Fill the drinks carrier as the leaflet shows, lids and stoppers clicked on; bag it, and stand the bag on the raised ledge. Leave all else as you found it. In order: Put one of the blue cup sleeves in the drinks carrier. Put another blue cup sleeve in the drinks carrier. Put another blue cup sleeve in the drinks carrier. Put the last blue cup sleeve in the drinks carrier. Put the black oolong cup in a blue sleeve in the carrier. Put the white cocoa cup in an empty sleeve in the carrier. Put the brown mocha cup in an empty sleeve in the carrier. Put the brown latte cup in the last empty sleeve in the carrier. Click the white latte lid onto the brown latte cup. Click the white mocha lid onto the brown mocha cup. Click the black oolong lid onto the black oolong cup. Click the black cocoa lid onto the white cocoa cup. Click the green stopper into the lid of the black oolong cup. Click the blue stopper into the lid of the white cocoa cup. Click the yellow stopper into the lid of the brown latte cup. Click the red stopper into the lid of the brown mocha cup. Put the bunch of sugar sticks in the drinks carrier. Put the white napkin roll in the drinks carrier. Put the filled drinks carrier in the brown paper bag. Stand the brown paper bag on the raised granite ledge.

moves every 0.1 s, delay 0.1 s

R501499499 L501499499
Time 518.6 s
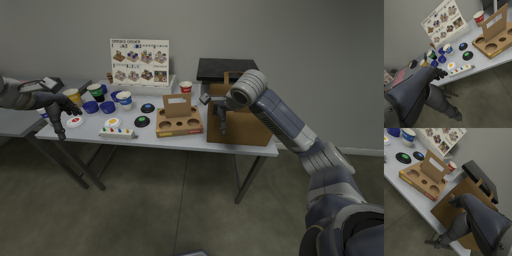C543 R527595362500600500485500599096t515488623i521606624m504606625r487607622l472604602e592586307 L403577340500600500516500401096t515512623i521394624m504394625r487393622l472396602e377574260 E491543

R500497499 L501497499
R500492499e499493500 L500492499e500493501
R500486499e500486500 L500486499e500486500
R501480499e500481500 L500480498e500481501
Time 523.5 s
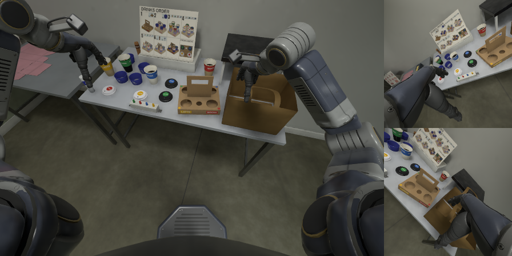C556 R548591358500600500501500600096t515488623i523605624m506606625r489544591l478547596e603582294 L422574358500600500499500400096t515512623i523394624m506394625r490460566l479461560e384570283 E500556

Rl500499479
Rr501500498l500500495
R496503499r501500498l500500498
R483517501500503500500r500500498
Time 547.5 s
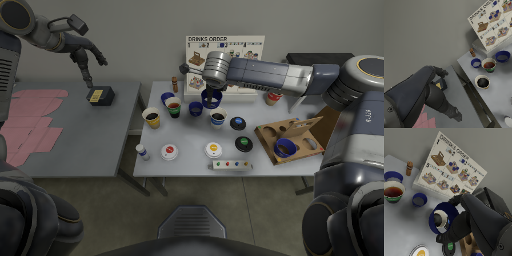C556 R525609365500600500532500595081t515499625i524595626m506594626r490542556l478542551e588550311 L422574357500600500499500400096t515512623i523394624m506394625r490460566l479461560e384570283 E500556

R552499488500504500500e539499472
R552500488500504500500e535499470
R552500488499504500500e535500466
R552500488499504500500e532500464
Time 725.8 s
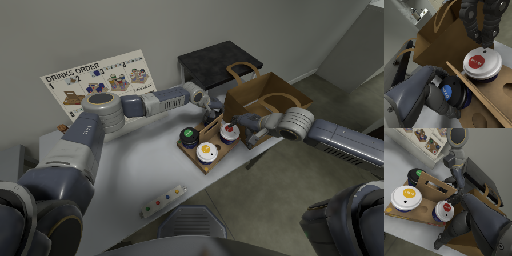C556 R550628330500600500454500589096t515488623i524606624m507606625r490540566l479539560e625565260 L528648370500600502413501450090t514508624i524403626m506402625r490459562l479460556e440578318 E500556

L499508498t502486503i500507501m499506500l500500499
L499508498t502485503r499500499
Lt502483503i499508501m500507500
L498505498t502481503r500499499l501500499
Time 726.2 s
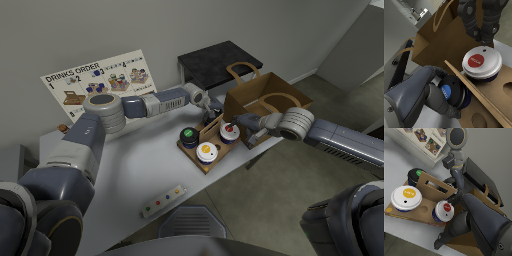C556 R550628330500600500454500589096t515488623i524606624m507606625r490540566l479539560e625565260 L528650370500600502413501450091t514508624i524403626m506402625r490459561l478460556e440579318 E500556

Lt502480503i499508501m500507500r500499499
Lt502478503i500509501m500508500l500500499
L498507498e502500500
L498509498t502476502i500510501m500509500r500500499l500500499
Lt502475502i499511501m500510500r500500498
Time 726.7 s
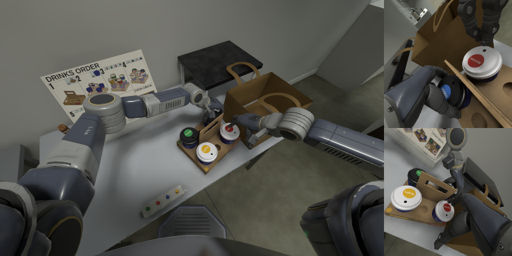C556 R550628330500600500454500589096t515488623i524606624m507606625r490540566l479539560e625565261 L528650370500600502413501450090t514508624i524403625m506403625r490458560l478460554e441578318 E500556

Lt502474502l501499499
Lt502473503i499513502m500511501r500499499l500499499
Lt502471503m500512501r500499499
Rt500507502i500496501m500495500 Lt501478502i500510501m500509500
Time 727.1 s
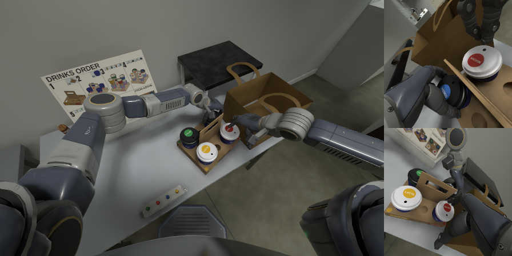C556 R550628330500600500454500589096t515488623i524606624m507606625r490540566l479539560e625566261 L528650370500600502413501450089t514507624i524403625m506403625r490458558l478459553e441578318 E500556

Rt500515502i500488501m500487500 L499503498t500493501i500503500m500503500
Ri500487500m500487500 L500500498500500500500t500501500i500499500m500499500r500501501
Ri500489499m500487500 Lt500502500i500498500m500498500
Ri500489500m500488500 L499500499t500502500i500497500m500497500
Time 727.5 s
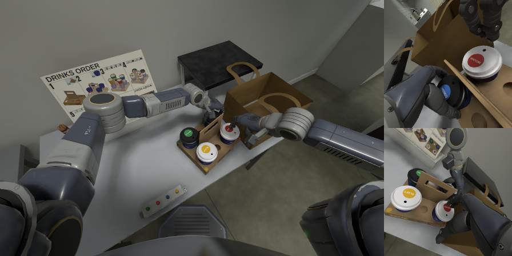C556 R550629330500600500454500589078t515501626i524594626m507595625r490540566l479539560e625566260 L528650370500600502413501450092t514509623i524402625m506402625r490458558l478459553e440578318 E500556

Rt500503498i500487500m500488500 Lt501503500i500496500m500496500
R497500497500498500500t500508499i500487500m500488500 Lt501503499i500493499m500493500r500500502l501502503
R488503491500492500500t500511500i500488500m500488500 Lt501501500i500495499r500502503l500501502
R478506485500485499500t500512500i500490500m500489500 L499497499m500497500r500502504
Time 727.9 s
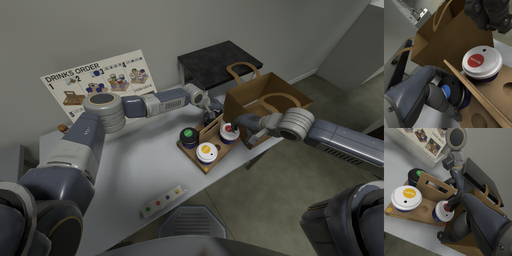C556 R550628329500600500453500588056t515507624i524578625m507579625r490540566l479539560e625565260 L528650369500600502413501450096t515514622i524396625m506396625r490459559l478459554e440578317 E500556

R473506482500482500500t500511500i500495500m500496500 L498486499t500499500l500500502
R473506481500482500500t500510500i500497500m500497500e496496516 L496475499t500499500r500500502
R472506481500482500500t500504499i500496499m500496499e496495519 L486474496500498500500r500500502
R472507481500482500500t500501500i500499500m500498500 L473478493500495500500l500500502
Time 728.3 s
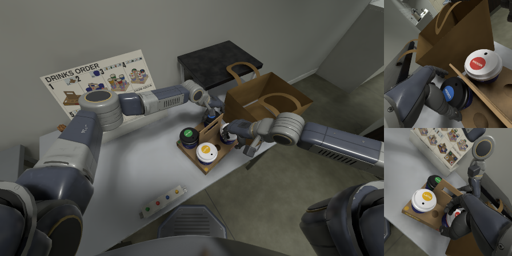C556 R539631322500600500432500573033t515521624i524569625m507570625r490540566l479539560e624565265 L527645369500600502413501450096t515512623i524394624m506394625r490461563l478460556e438575318 E500556

R472507481500482500500t500504499i500499500m500499500 L460485491499494500500r500500502e462487494
R472507481500482500500t501514497i499495499m499496499r500500498l500501498 L452490490499493500500r500499501e458488490
R473507481500482500500t500501500i499500500m500499500r499500500l500501500 L448494489499492500500r500499501l501501502e456492485
R474507481500482500500t500506499i500497499m500497499r500500499l500500499 L448494489499492500500e458493482
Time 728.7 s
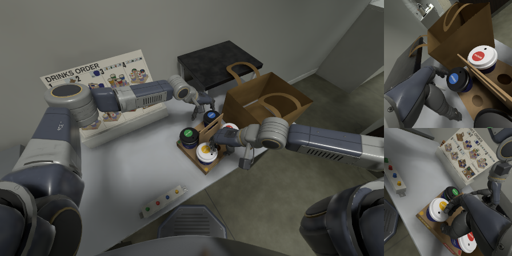C556 R527635315501600500414500552023t516528623i524566625m506567624r490540565l479539559e621564275 L511637366500600502418501443096t515512623i524394624m506394625r490460565l478460558e422569315 E500556

R474506481500482501500t499494502i501504501m500503501r500500501l500500501 L449493489500492500500e460493479
R473507481500482501500 L450494489500492500500e463493477
R473507481500482500500l500500501 L450494489499492500500e466494475
R474507481499482500500 L449493490499492500500e467494472
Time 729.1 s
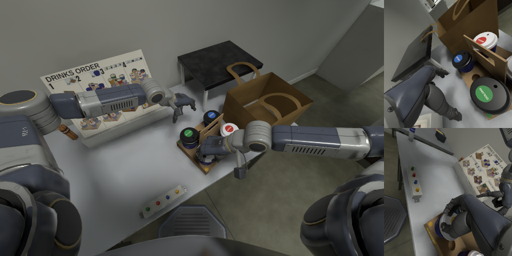C556 R516638307500600501403500526025t515527624i524567625m506567625r490540566l479539559e614565286 L489635362500600502426502433096t515512623i524394624m506394625r490460566l479461560e403565306 E500556

R474507481499482500500 L449494490499492501500e469494470
R474507481500482500500 L450494489499492501500e472493469
R474506481500482500500 L450494489499492500500e474492467
R474506482500482500500 L450494489499492500500e476495464
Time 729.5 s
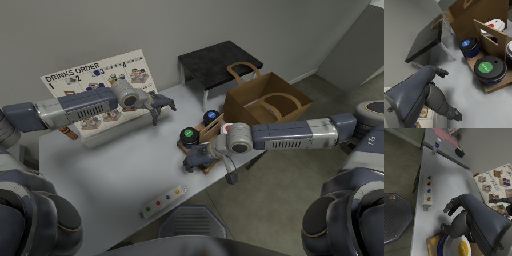C556 R504641299501600500400501498028t515525625i524568625m506568625r490540566l478539560e604567299 L466632358500600501435501424096t515512623i524394624m506394625r490460566l479461560e388562292 E500556

R474507481500482501500 L450493489500492500500e480496464
R474508481500483501500 L451493490500492500500e483492466
R475507481500483500500 L451494489499492501500
R475506481500482500500 L454494490499493501500
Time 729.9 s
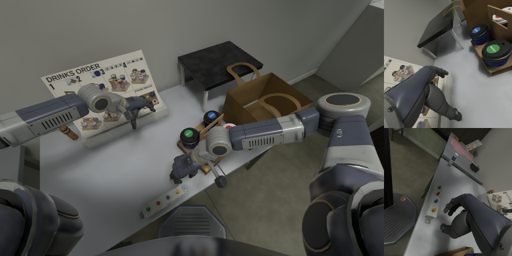C556 R492645291500600500405500470028t515525625i524568625m506568625r490540566l478539560e590571309 L444630354500600501445501416096t515512623i524394624m506394625r490460566l479461560e379559275 E500556

R475506482500482500500 L472496494500496500500
R474507482500482501500
R475507482500482501500e461511507 L501499500
R476507482500482500500e459510505
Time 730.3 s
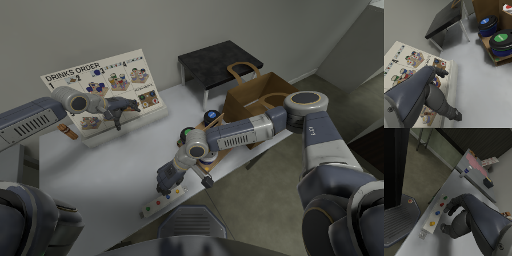C556 R480647283501600500417500445028t515525625i524568625m506568625r490540566l479539560e574576315 L431628352500600500451500413096t515512623i524394624m506394625r490460566l479461560e376559266 E500556

R475507481500482500500e460510503
R475507480500482501500e460511500
R475506481500482501500e460510497
R475506482500482500500e458509494
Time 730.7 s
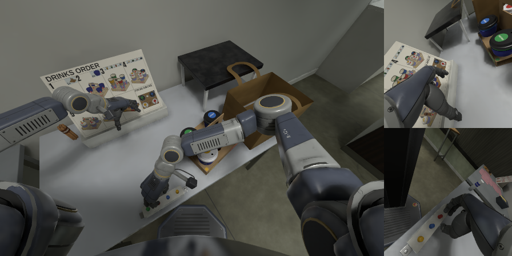C556 R469651275500600500436500424028t515525625i524568625m506568625r490540566l478539560e555580316 L431628351500600500451500413096t515512623i524394624m506394625r490460566l479461560e375559266 E500556

R475507482500483500500e458508492
R477507482500484501500e461507490
R486503489500490501500
hold
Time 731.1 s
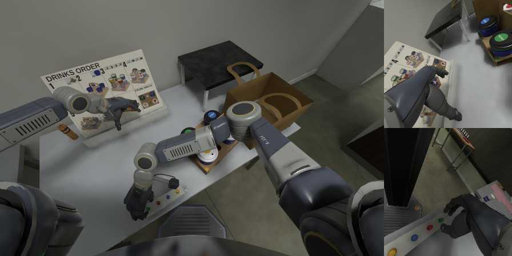C556 R457654267501600500458500409028t515525625i524568625m506568625r490540566l478539560e537584313 L431628352500600500451500413096t515512623i524394624m506394625r490460566l479461560e376559266 E500556

hold
hold
R501500499500500500500
hold
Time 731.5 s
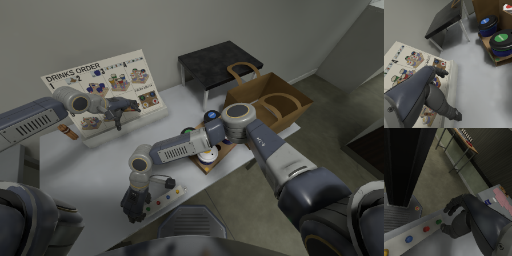C556 R456654267500600500461500408028t515525625i524568625m506568625r490540566l478539560e535584312 L431628352500600500451500413096t515512623i524394624m506394625r490460566l479461560e376559266 E500556

L501499498
hold
L502499499
hold
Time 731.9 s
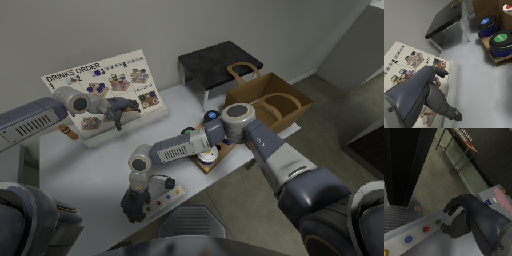C556 R456655267500600499461500408028t515525625i524568625m506568625r490540566l478539560e535585312 L431628351500600500451500413096t515512623i524394624m506394625r490460566l479461560e376559266 E500556

hold
hold
hold
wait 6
R500511500501500500500
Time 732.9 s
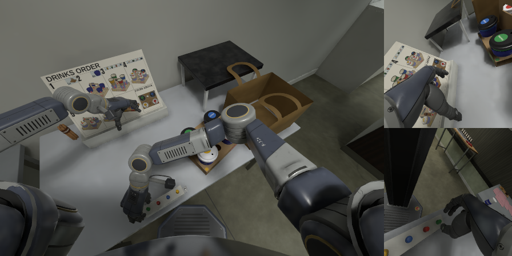C556 R456654267500600499461500408028t515525625i524568625m506568625r490540566l478539560e535585312 L431628352500600500451500413096t515512623i524394624m506394625r490460566l479461560e376559266 E500556

R500522501
R501524501
R501519500
R501511499
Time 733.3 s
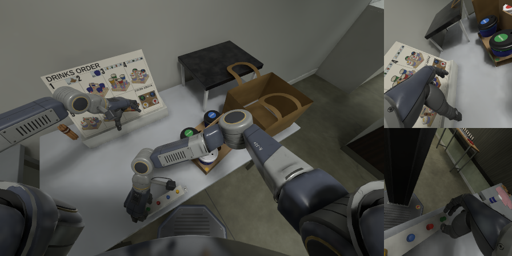C556 R456663268501600500461500408028t515525625i524568625m506568625r490540566l478539560e534589310 L431628352500600500451500413096t515512623i524394624m506394625r490460566l479461560e376559266 E500556

hold
hold
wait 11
Rt500506500i500496500m500496500
Ri500495500m500495500
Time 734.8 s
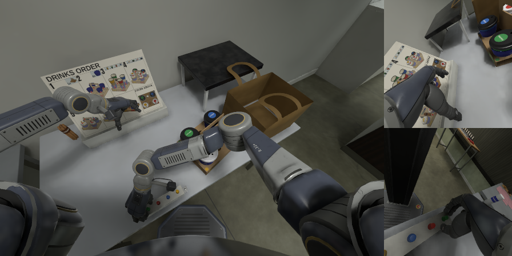C556 R456665267500600500461500408028t515525625i524568625m506568625r490540566l478539560e534590309 L431628352500600500451500413096t515512623i524394624m506394625r490460566l479461560e376559266 E500556

Rt500506500i500495500m500495500
Rt500505500i500495500m500495500
Rt500505500i500495500m500495500
Rt500505500i500495500m500495500
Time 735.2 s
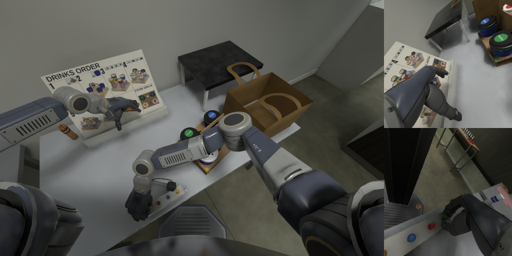C556 R456665267501600500461500408015t515532625i524562625m506562625r490540566l478539560e534590309 L431628352500600500451500413096t515512623i524394624m506394625r490460566l479461560e376559266 E500556

Rt500505500i500494500m500495500
Rt500505500i500494500m500495500
Rt500500499i499499500m500497500
Rt501506498i499498499m500499499l500500499
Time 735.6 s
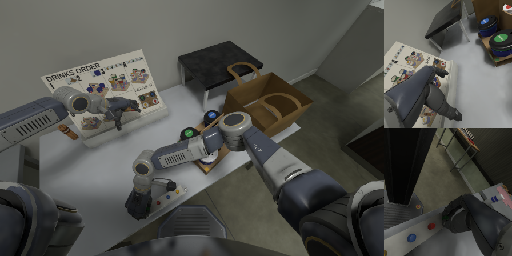C556 R456665267500600500461500408005t515536625i525557626m506557626r490540566l478539560e534590309 L431628352500600500451500413096t515512623i524394624m506394625r490460566l479461560e376559266 E500556

Rt501511496i499496498m500497498r500500497l500500497
Rt501513496i499495498m500497498l501500497
Rt501511497i499494498m500495498r500500497
Rr500500497l501501498
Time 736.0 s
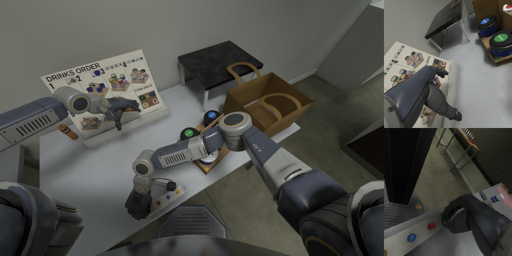C556 R456665268500600500461500408004t515538624i524557626m506557625r490540563l479539557e534590309 L431628352500600500451500413096t515512623i524394624m506394625r490460566l479461560e376559266 E500556

Ri498494498l501501498
Rr500500497l500500498
R501498499r500500497l500500498
R501488499e500491505
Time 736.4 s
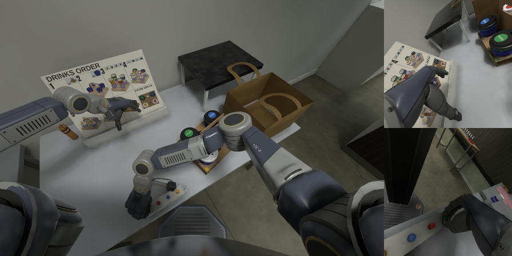C556 R456665268500600500461500408004t515538625i524557626m506556626r490540560l479540555e534590309 L431628352500600500451500413096t515512623i524394624m506394625r490460566l479461560e376559266 E500556

R501477499r500501498l500501498e501485508
R501473499
R501472500
R502470501r499501499l500501499
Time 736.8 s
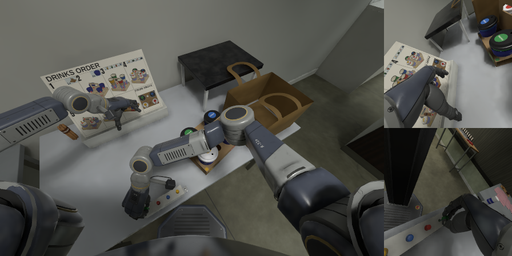C556 R456657267500600500461500408004t515538625i524557626m506556626r491541558l479541552e535585312 L431628351500600500451500413096t515512623i524394624m506394625r490460566l479461560e376559266 E500556

R504468503500501500500e506482508
R511466513e515481510
R518465523500502500500r500501499l500500499e524481511
R522466529500502500500e530482510
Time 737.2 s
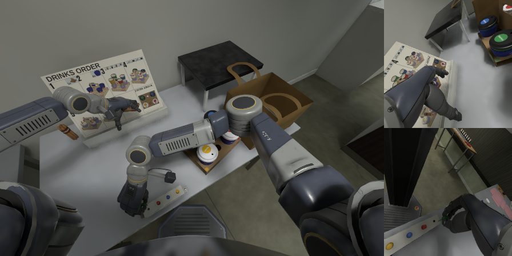C556 R458643271500600501460501408004t515538625i524557626m506556626r490542557l478542551e539578316 L431628352500600500451500413096t515512623i524394624m506394625r490460566l479461560e376559266 E500556

R523469532500502500500e530485507
R525477535500502500500e530490504
R527484538500502499500e530492502
R528491539500502499500e529495500
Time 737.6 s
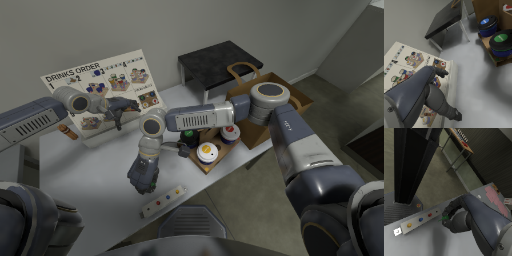C556 R468629285499600501457500410004t515538625i524557626m506556626r490542556l478542551e552571319 L431628351500600500451500413096t515512623i524394624m506394625r490460566l479461560e376559266 E500556

R528497540500502500500e528499498
R529500541500502500500e525500497
R529500541500502499500e521498497
R529499541500502499500e518497497
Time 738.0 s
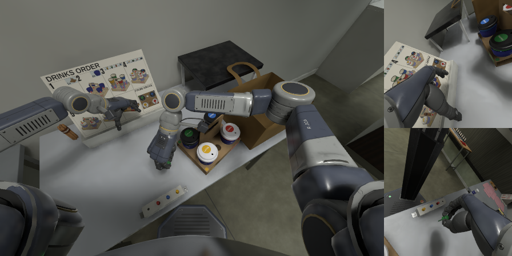C556 R481627303499600500454500411004t515538625i524557626m506556626r490542556l478542551e565570318 L431628351500600500451500413096t515512623i524394624m506394625r490460566l479461560e375559266 E500556

R529499541500502500500e516497497
R528500541501502500500e511497498
R528501541501502499500e508497498
R528506539500502499500e503500499
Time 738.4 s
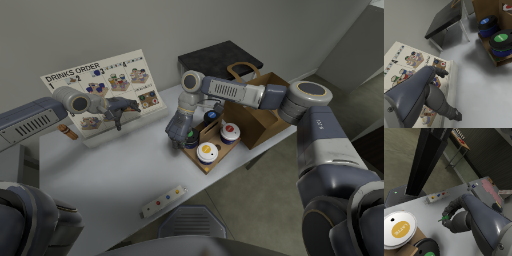C556 R493627322499600500451500413004t515538625i524557626m506556626r490542556l478542551e573569316 L431628351500600500451500413096t515512623i524394624m506394625r490460566l479461560e375559266 E500556

R525510535500502500500e501502499
R515508521
R506503506
hold
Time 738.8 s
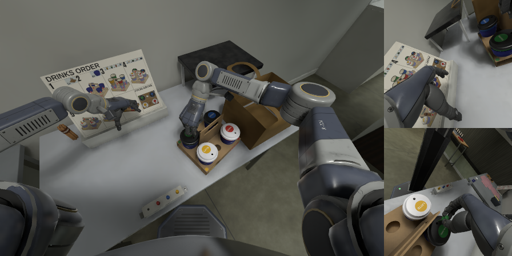C556 R503630337499600500448499414004t515538625i524557626m506556626r490542556l478542551e573570316 L431628351500600500451500413096t515512623i524394624m506394625r490460566l479461560e375559265 E500556

hold
hold
hold
hold
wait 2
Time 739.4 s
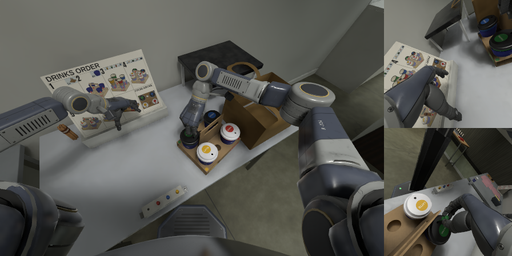C556 R503630337500600500449500414004t515538625i524557626m506556626r490542556l478542551e574570316 L431628351500600500451500413096t515512623i524394624m506394625r490460566l479461560e375559266 E500556

hold
Rt500510497i499495498m499494497r500501500
hold
hold
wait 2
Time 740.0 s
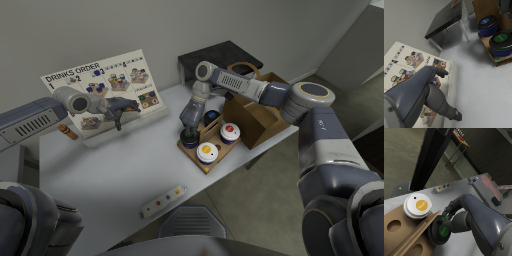C556 R503630337500600500449500414003t515538625i524557626m505556625r490543556l478542551e574570316 L431628351500600500451500413096t515512623i524394624m506394625r490460566l479461560e375559266 E500556

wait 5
R501500499500500501500
R502505501498500505500t501513496i499493498m500493497
R502509503496500508500t501513495m500493496
R502511502497500506500
R501512499
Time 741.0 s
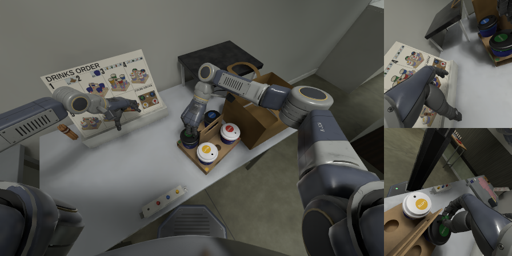C556 R503633338493600497449494414003t515539624i524556626m506556625r490543556l478542551e574573315 L431628351500600500451500413096t515512623i524394624m506394625r490460566l479461560e375559266 E500556

R501516499
R501520499500500500500
R500521499
R501519499e494506500
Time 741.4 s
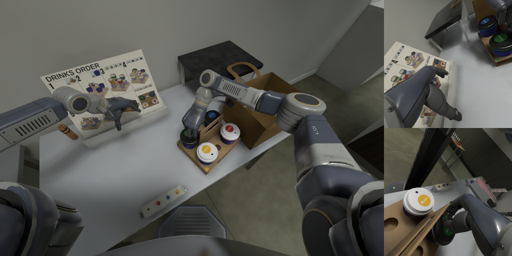C556 R503640338491600496449492414002t515539624i525556626m506556625r490543556l478542551e573577314 L431628351500600500451500413096t515512623i524394624m506394625r490460566l479461560e375559266 E500556

R501511499
Rt501513495i498492497m500494498
hold
hold
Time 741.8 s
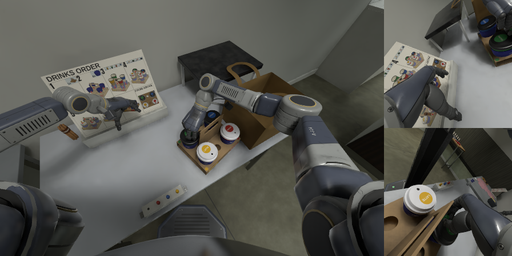C556 R503643339491599496449492414002t515539624i525556626m505556624r490543556l478542551e572578315 L431628352500600500451500413096t515512623i524394624m506394625r490460566l479461560e375559266 E500556

hold
R502509498
hold
hold
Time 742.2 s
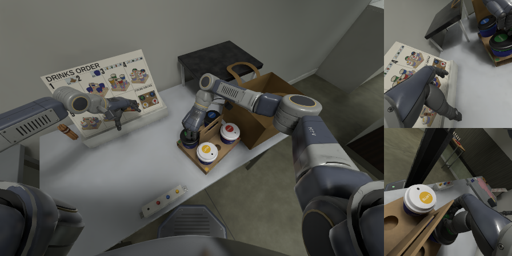C556 R503643339491599496449492414001t515540623i525557626m505556625r490543556l478542551e572578315 L431628352500600500451500413096t515512623i524394624m506394625r490460566l479461560e375559266 E500556

hold
hold
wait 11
R501504498500500500500t501509497i498494498m500496498 L507503489500507500500t500490501i500504501m500505500
R501498498t500503499i499498499m500498499 L514507478500515500500t500482501i500512501m500513500
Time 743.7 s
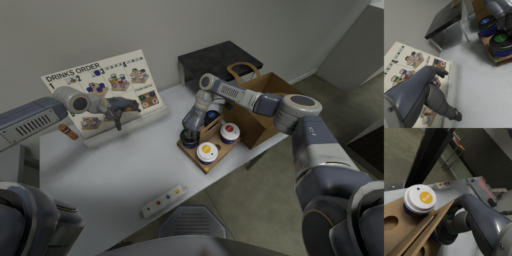C556 R503643339491600496449492414001t515540623i525557626m505556625r490543556l478542551e572578315 L431628352500600500451500413096t515512623i524394624m506394625r490460566l479461560e375559266 E500556

R501486498t500499500i500501500m500501500 L516508474500518500500t500484501i500514501m500513500
R501473498500501500500t500498500i500502500m500502500 L517508473500519500500t500486500i500512500m500512500e499510492
R503465497500506500500t500497500i500503500m500503500 L517508472499519500500t500487500i500511500m500512500e500510495
R506465497500512500500t500496500i500504500m500504500 L516508473499519500500t500488500i500511500m500512500e500510496
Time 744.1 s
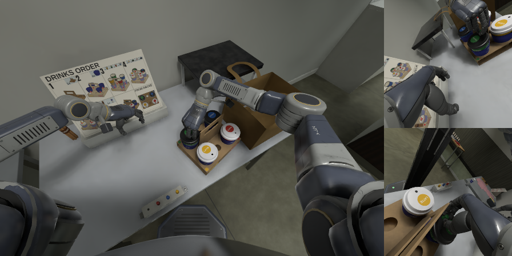C556 R503637338491600496448492415005t515538623i525559626m505558625r490543556l478542551e574576314 L437631341500600500430500428069t515493624i524409626m506408625r490460566l479461560e375563261 E500556

R509469497500515500500t500492500i499508499m500507500r500498503l500499504 L517508474500518500500t500489500i500512500m500512500e501511497
R510473498499517499500t500492500i499506499m501506500r500499503l500499503 L516508475500518500500t500491500i500512500m500512500e501511497
R511477497499518499500t500494501i499503500m501504500r500498506l501498505 L516509474500518500500t500493500i500511500m500512500e502510499
R511480497499519500500r500500504l500500503 L516509474500518500500t500496499i500503499m500503499r500500499l500500499e502509501
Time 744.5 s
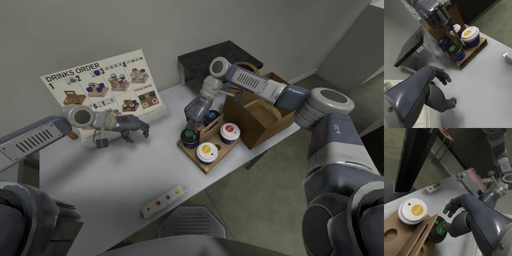C556 R506623337491600498431492428019t515531623i524566625m506564625r490542559l478541553e584570312 L444635330500600500413500451040t515479624i524424626m506424625r490460566l479461560e375568259 E500556

R513484497499519500500r500500504l500501503 L516508474500519500500t500501500i500503500m500502500r499500500e502508503
R514487496499518499500t500499500r500500502l500500502 L516509474499519500500t500497500i500504500m500503500r499500500
R515490496499518499500r500500502e524493484 L516509474499518500500t501487497i499509498m500508498r500500498l500499498
R516493496499518500500e524494482 L516508475500518500500t500499500i500502500m500501500r501500500l500500501
